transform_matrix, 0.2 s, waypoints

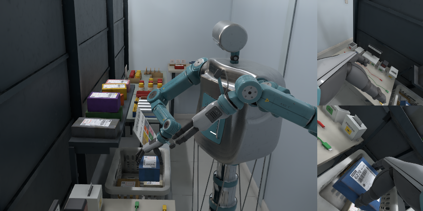R 367 -133 958, -4 -8 -100, 92 -39 -1, 96, tips 15 -10 123, 21 107 123, 5 105 125. L 424 331 1359, 13 -77 -62, -84 -42 34, 96, tips 15 12 123, 21 -106 124, 4 -106 125. Base. Camera 852 1099 1751, -37 -86 -35, -92 38 2
right matrix: 0.386 0.922 -0.042 0.367 0.918 -0.388 -0.076 -0.133 -0.086 -0.009 -0.996 0.958; gripper: 0.096; thumb: 0.015 -0.010 0.123; index: 0.021 0.107 0.123; middle: 0.005 0.105 0.125
left matrix: 0.521 -0.844 0.128 0.424 -0.484 -0.416 -0.770 0.331 0.703 0.339 -0.625 1.359; gripper: 0.096; thumb: 0.015 0.012 0.123; index: 0.021 -0.106 0.124; middle: 0.004 -0.106 0.125
base: 0.000 0.000 0.000

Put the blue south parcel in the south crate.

right matrix: 0.386 0.922 -0.042 0.367 0.919 -0.388 -0.076 -0.132 -0.086 -0.010 -0.996 0.945; gripper: 0.086; thumb: 0.015 0.005 0.126; index: 0.021 0.096 0.126; middle: 0.005 0.101 0.126
left matrix: 0.521 -0.844 0.128 0.424 -0.484 -0.416 -0.770 0.332 0.703 0.339 -0.625 1.359
